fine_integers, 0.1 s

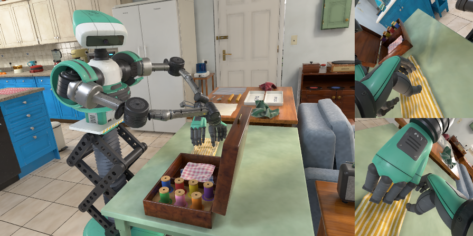R 538 123 43, 0 -1 -100, 0 100 -1, 48, tips 15 16 124, 21 78 125, 4 78 125, -12 79 121, -28 81 109. L 444 120 41, 2 0 -100, -4 100 0, 48, tips 15 -16 124, 21 -78 125, 4 -78 125, -13 -78 122, -28 -81 109. Base. Camera 810 -987 564, -37 87 -32, 93 36 -9
53833,12305,4322,29,-31392,114,4780,1488,1562,12442,2077,7842,12500,366,7842,12518,-1247,7915,12128,-2788,8065,10929,44364,12005,4096,-679,31200,-56,4752,1498,-1556,12437,2077,-7798,12550,354,-7817,12489,-1279,-7847,12158,-2781,-8071,10938,0,0,0

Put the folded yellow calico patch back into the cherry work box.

53735,12460,3005,20,-31423,87,4801,1502,1551,12441,2074,7847,12497,371,7820,12512,-1243,7923,12125,-2782,8056,10924,44417,11861,2939,-680,31169,-85,4758,1507,-1559,12436,2073,-7804,12547,358,-7798,12485,-1276,-7853,12155,-2782,-8062,10932,12,0,-1
